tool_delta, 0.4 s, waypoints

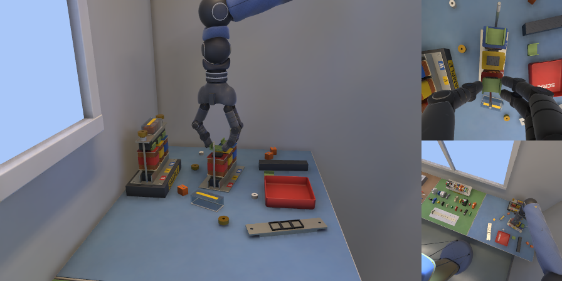R 15 334 921, 1 100 0, 95 -1 -33, 35, tips 0 -29 176, 15 28 178, -15 28 178. Base. Camera 1322, 0 34 94, 100 1 0

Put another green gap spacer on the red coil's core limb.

R501500508501500502491t500500500i500499500m500499500 B500500500
